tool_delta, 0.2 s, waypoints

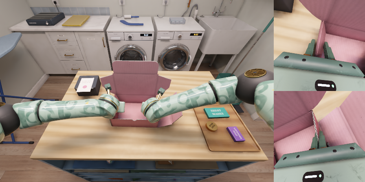R 91 530 367, 14 80 59, 97 0 -23, 2. L -114 516 369, -3 81 58, 100 6 -2, 30. Base. Head 0 47. Camera 555, 0 73 68, 100 0 0

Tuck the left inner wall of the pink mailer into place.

R496500509501503500498 L500496503506499504510 B500500500
